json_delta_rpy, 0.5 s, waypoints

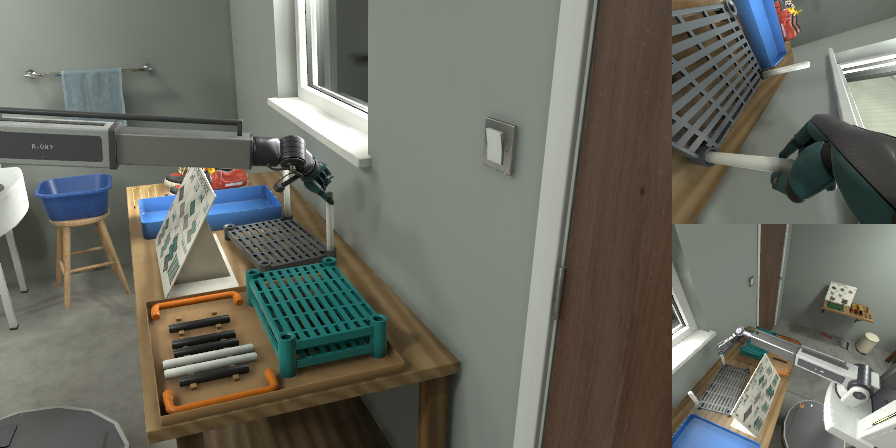R 922 78 196, 60 1 -80, 1 100 2, 2, tips 13 32 123, 16 66 123, 7 33 78, -9 29 70, -18 31 62. Base. Camera 618 -1507 738, 19 91 -36, 98 -21 -2

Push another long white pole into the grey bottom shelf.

{"arm": {"position": {"x": 0.3, "y": -0.1, "z": -0.1}, "grip": 0.15, "thumb": {"thumb_x": 1.0, "thumb_y": -8.0, "thumb_z": -1.0}, "index": {"index_x": -1.0, "index_y": 4.7, "index_z": 0.3}, "middle": {"middle_x": -1.1, "middle_y": 2.5, "middle_z": 7.0}, "ring": {"ring_x": 0.0, "ring_y": 1.1, "ring_z": 4.8}, "little": {"little_x": 0.9, "little_y": 1.0, "little_z": 2.8}}}
